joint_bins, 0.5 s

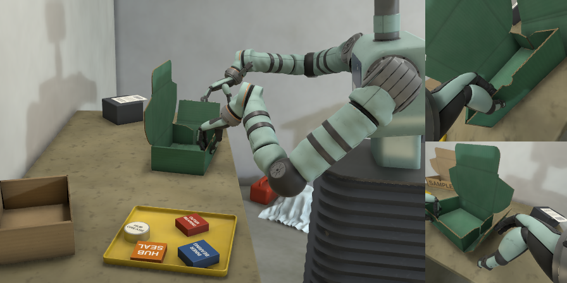R joints 38 68 -28 111 95 -57 56, 509 -207 113, -10 56 -82, 98 18 0, 64, tips 13 1 104, 18 76 105, 3 77 105. L joints 47 18 -41 110 48 -121 96, 499 28 50, 8 0 -100, -100 3 -8, 0, tips 13 -32 104, 17 -41 105, 4 -42 104. Torso joints 221. Base. Camera 307 1300 537, 13 -93 -34, -99 -15 4

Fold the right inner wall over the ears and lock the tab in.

168 113 107 125 127 95 118 205 128 128 128 128 129 128 128 128 128 128 128 128 128 128 128 128 0 128 128 128 128 128 129 128 128 127 128 128 128 128
